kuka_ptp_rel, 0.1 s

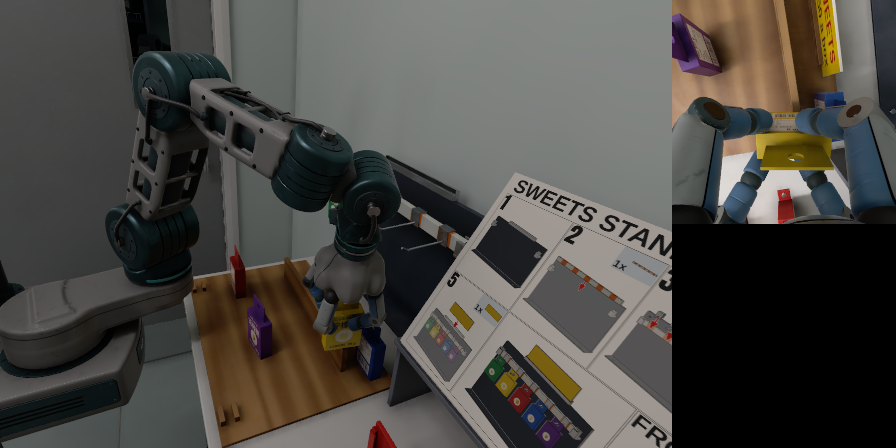R joints -12 69 18 98 -40 72 35, 480 -186 995, 7 27 -96, 57 -80 -18, 36, tips 0 -27 156, 27 0 156, 0 28 156, -28 0 156. Torso joints 579. Base. Camera 223 -620 1400, 43 79 -43, 89 -45 7

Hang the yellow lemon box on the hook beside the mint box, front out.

PTP_REL {A1 -3.13, A2 1.93, A3 -4.66, A4 3.98, A5 1.44, A6 -2.94, A7 5.39}
GRIP(21.4)
